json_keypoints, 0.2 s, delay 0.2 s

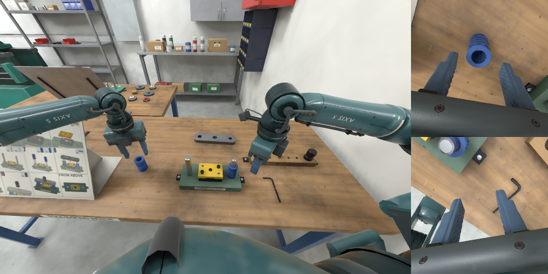R 331 -232 135, 0 0 -100, 62 -78 0, 43. L 502 158 94, 0 0 -100, 3 -100 0, 56. Base. Head -13 41. Camera 111 -18 475, 73 -16 -66, -22 -98 0
{"right": {"points": [330.5, -231.3, 255.1, 310.9, -207.1, 135.0, 350.3, -256.5, 135.2]}, "left": {"points": [502.3, 158.1, 214.4, 502.8, 120.0, 94.5, 500.6, 195.5, 94.2]}, "base": [0.0, 0.0, 0.000], "head": [-0.219, 0.721]}

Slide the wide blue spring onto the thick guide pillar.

{"right": {"points": [330.6, -231.3, 255.2, 310.9, -207.0, 135.1, 350.4, -256.4, 135.3]}, "left": {"points": [501.8, 160.0, 200.6, 502.7, 121.8, 80.8, 500.6, 197.3, 80.5]}, "base": [0.1, 0.1, 0.000], "head": [-0.218, 0.721]}
